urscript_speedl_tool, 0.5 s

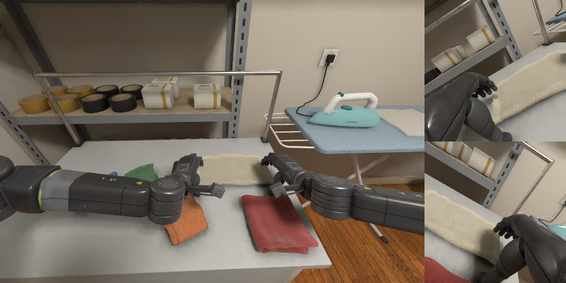R 184 423 380, -21 89 40, -5 -42 91, 83, tips 15 -8 121, 21 90 125, 4 90 125, -13 91 122, -28 92 108. L -44 420 375, 18 89 42, 1 42 -91, 85, tips 14 10 121, 21 -90 126, 4 -90 126, -13 -91 122, -28 -91 109. Base. Head 0 27. Camera 1278, 0 60 80, 100 0 0

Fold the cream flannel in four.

speedl(in_tool([0.009, 0.025, -0.055, 0.25, 0.01, -0.29]), a=5) # right
rq_move(62) # right
set_thumb([0.003, 0.028, 0.009]) # right
set_index([0.000, 0.000, 0.000]) # right
set_middle([0.000, 0.000, 0.000]) # right
set_ring([0.000, 0.000, 0.000]) # right
set_little([0.000, 0.000, 0.000]) # right
speedl(in_tool([0.010, -0.022, -0.056, -0.25, 0.00, 0.28]), a=5) # left
rq_move(62) # left
set_thumb([0.001, -0.027, 0.008]) # left
set_index([0.000, 0.000, 0.000]) # left
set_middle([0.000, 0.000, 0.000]) # left
set_ring([0.000, 0.000, 0.000]) # left
set_little([0.000, 0.000, 0.000]) # left
set_base([0.000, 0.000, 0.000])
set_head([0.00, 0.00])
